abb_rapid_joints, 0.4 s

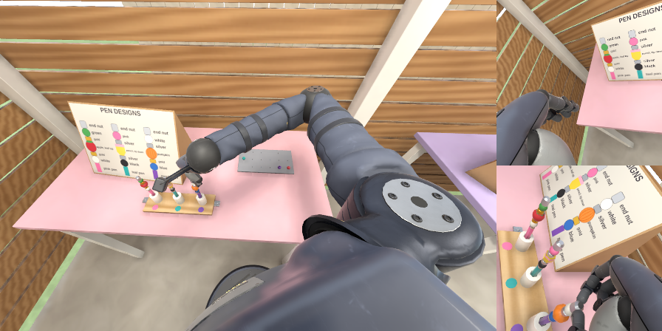R joints 82 37 -94 127 43 -81 84, 461 -61 160, 0 1 -100, 98 19 0, 2, tips 17 34 106, 19 57 108, 7 45 63, -10 43 56, -22 42 51. L joints 102 76 -59 115 87 -99 38, 445 353 442, 0 0 -100, -100 0 0, 96, tips 15 12 123, 21 -106 124, 4 -106 125, -13 -107 122, -28 -104 102. Torso joints 716. Base. Head -34 52. Camera 112 -43 621, 51 -35 -79, -56 -83 0
T_ROB_R: MoveAbsJ [81.6,36.6,-93.6,126.5,42.7,-81.2,83.7], vmax, fine, tool0;
T_ROB_R: g_MoveTo 2.3;
T_ROB_R: Set_thumb [17.2,33.8,106.4];
T_ROB_R: Set_index [18.6,56.7,107.6];
T_ROB_R: Set_middle [6.5,45.5,62.9];
T_ROB_R: Set_ring [-10.3,43.1,55.8];
T_ROB_R: Set_little [-22.1,42.3,50.9];
T_ROB_L: MoveAbsJ [102.4,75.7,-59.4,115.2,87.5,-98.5,37.8], vmax, fine, tool0;
T_ROB_L: g_MoveTo 96.0;
T_ROB_L: Set_thumb [15.1,12.0,123.1];
T_ROB_L: Set_index [21.1,-105.7,124.2];
T_ROB_L: Set_middle [4.0,-106.2,125.3];
T_ROB_L: Set_ring [-12.5,-106.9,121.5];
T_ROB_L: Set_little [-28.1,-104.4,102.2];
Set_torso [716.2];
Set_base [0.0,0.0,0.0];
Set_head [-34.1,51.8];

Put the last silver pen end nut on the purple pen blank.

T_ROB_R: MoveAbsJ [83.2,21.6,-95.0,118.7,51.2,-109.4,124.3], vmax, fine, tool0;
T_ROB_R: g_MoveTo 0.0;
T_ROB_R: Set_thumb [18.5,42.9,102.3];
T_ROB_R: Set_index [20.6,46.8,102.0];
T_ROB_R: Set_middle [6.5,44.7,63.6];
T_ROB_R: Set_ring [-10.6,42.5,55.7];
T_ROB_R: Set_little [-21.7,42.2,50.8];
T_ROB_L: MoveAbsJ [102.4,75.7,-59.4,115.3,87.5,-98.6,37.9], vmax, fine, tool0;
